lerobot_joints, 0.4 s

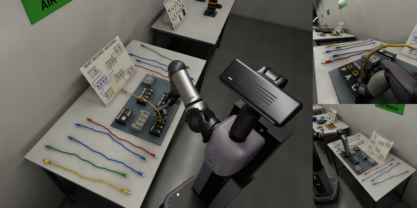R joints 29 114 45 99 62 -74 -117, 78 -431 50, 39 59 -71, 85 -53 3, 3, tips 19 28 90, 15 49 92, 6 38 52, -9 36 47. Torso joints 831. Base. Camera 579 173 1118, -40 -52 -76, -82 57 4
{"j1.pos": 28.7, "j2.pos": 113.5, "j3.pos": 45.5, "j4.pos": 99.1, "j5.pos": 62.1, "j6.pos": -73.8, "j7.pos": -117.2, "grip.pos": 3, "thumb_x.pos": 19.3, "thumb_y.pos": 28.0, "thumb_z.pos": 90.3, "index_x.pos": 15.4, "index_y.pos": 48.6, "index_z.pos": 91.7, "middle_x.pos": 5.5, "middle_y.pos": 37.7, "middle_z.pos": 52.3, "ring_x.pos": -8.6, "ring_y.pos": 35.8, "ring_z.pos": 47.0, "t1.pos": 831.1, "forward.pos": 0.0, "left.pos": 0.0, "turn_left.pos": 0.0}

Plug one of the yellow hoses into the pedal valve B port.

{"j1.pos": 29.3, "j2.pos": 113.5, "j3.pos": 44.1, "j4.pos": 96.9, "j5.pos": 61.7, "j6.pos": -75.7, "j7.pos": -116.2, "grip.pos": 13, "thumb_x.pos": 18.6, "thumb_y.pos": 21.5, "thumb_z.pos": 90.5, "index_x.pos": 15.0, "index_y.pos": 55.7, "index_z.pos": 91.8, "middle_x.pos": 5.5, "middle_y.pos": 37.2, "middle_z.pos": 53.3, "ring_x.pos": -8.6, "ring_y.pos": 35.3, "ring_z.pos": 47.9, "t1.pos": 831.0, "forward.pos": -0.1, "left.pos": -0.1, "turn_left.pos": 0.0}
